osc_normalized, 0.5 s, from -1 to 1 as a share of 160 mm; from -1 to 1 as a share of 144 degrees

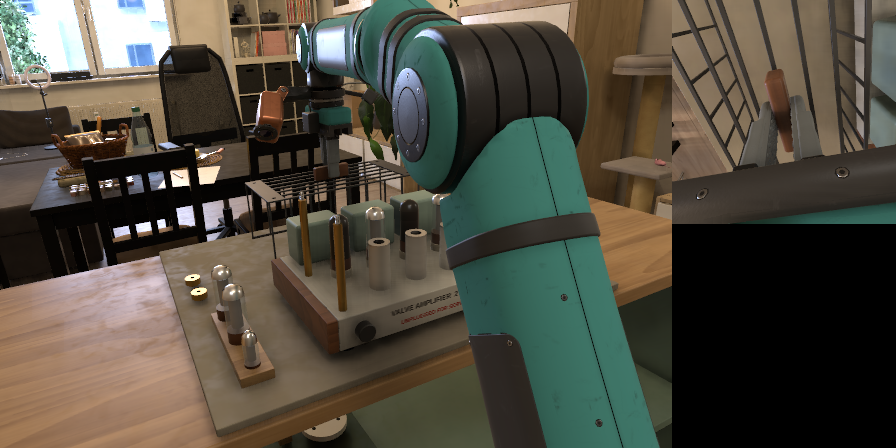R 778 -469 178, 0 0 -100, -93 37 0, 14. Camera 146 177 399, 65 -67 -35, -73 -68 -6

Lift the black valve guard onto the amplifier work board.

[0.000, 0.001, -0.154, 0.000, 0.000, 0.000, 1.00]
